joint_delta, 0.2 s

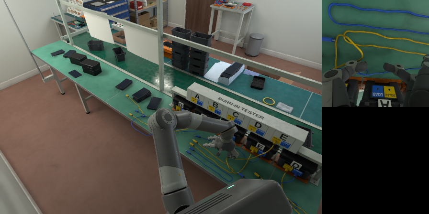R joints 31 64 -67 108 -86 -60 63, 154 -571 803, -2 -21 -98, 100 1 -2, 40, tips 0 -33 158, 30 125 157, 0 30 160, -30 125 157. Torso joints 705. Base. Camera -42 220 1868, 49 -55 -68, -76 -65 -3

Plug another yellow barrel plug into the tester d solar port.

R470511470506461503523501t500500500i500500500m500499500r500500500 B500500500
